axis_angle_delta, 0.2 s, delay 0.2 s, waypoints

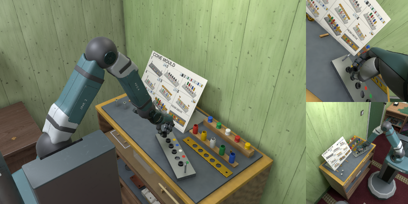R 111 -497 966, 0 0 -100, 7 -100 0, 15, tips 15 33 124, 24 63 125, 6 62 125. Base. Camera -685 149 1918, 64 -47 -60, -60 -80 -1

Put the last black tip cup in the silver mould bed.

position: -9.6 0.9 -2.6; rotation: 0.02 0.01 -1.00 10.6; gripper: 0.1; thumb: 0.1 1.2 -0.4; index: -0.1 -0.7 -0.2; middle: 0.0 -0.6 -0.2
base: 0.0 0.0 0.0
